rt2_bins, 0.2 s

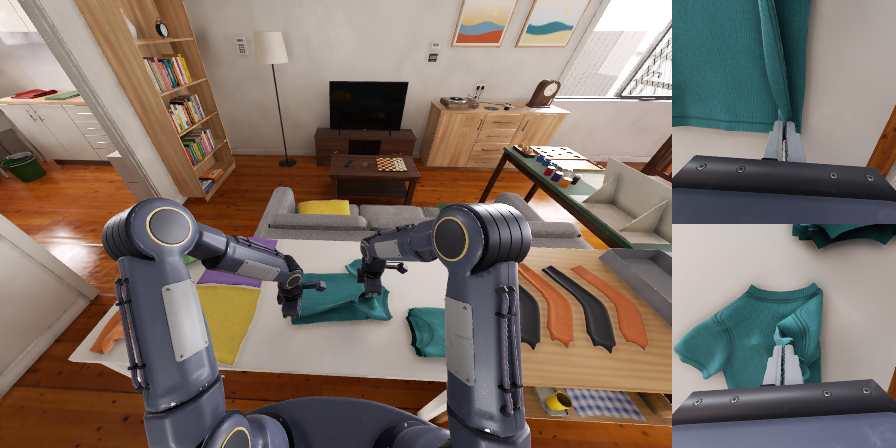R 476 -83 922, 0 0 -100, -100 -5 0, 2. L 411 154 886, 0 0 -100, -100 -6 0, 3. Base. Camera 58 5 1596, 75 4 -66, 5 -100 0

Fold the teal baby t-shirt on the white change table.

0 113 127 139 128 128 128 255 122 128 131 128 128 128 241 128 128 128
